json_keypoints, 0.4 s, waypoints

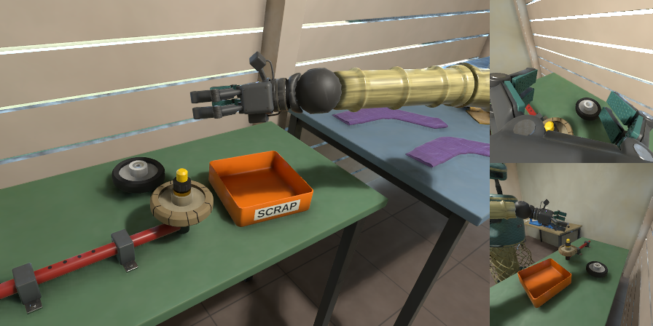R 790 -267 315, 88 40 -26, 33 -90 -27, 112. Camera 347 275 628, 43 -72 -54, -82 -56 9
{"arm": {"points": [684.0, -314.9, 345.5, 767.8, -207.4, 332.9, 811.4, -326.6, 296.7]}}

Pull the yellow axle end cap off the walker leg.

{"arm": {"points": [711.4, -251.2, 345.6, 797.4, -159.4, 291.4, 817.3, -287.5, 266.7]}}
